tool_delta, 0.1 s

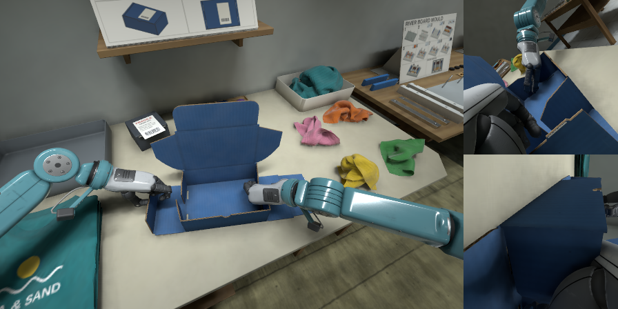R 73 507 333, -9 69 72, -99 0 -12, 0, tips 16 38 124, 22 50 125, 2 49 124. L -196 467 266, 23 97 5, -96 23 -18, 15, tips 17 -24 107, 17 -66 108, 6 -44 74. Base. Head 0 47. Camera 1328, 0 73 68, 100 0 0

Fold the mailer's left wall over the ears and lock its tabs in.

R507498506500500500500t504529486i496480489m503491495 L500501503495500499498t500500500i500505500m500500500 B500500500
